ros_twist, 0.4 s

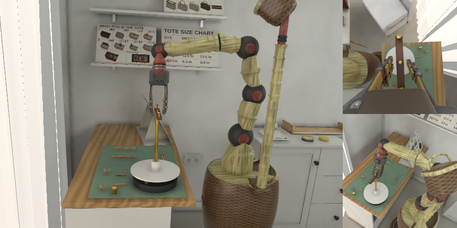R 464 67 378, 0 34 -94, 100 2 1, 43. Camera 538 1411 714, -10 -96 -26, -99 9 5

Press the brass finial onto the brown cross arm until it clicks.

twist: {linear: {x: 0.028, y: 0.019, z: 0.092}, angular: {x: 0.00, y: 0.00, z: 0.00}}
gripper: {position: 0.048}
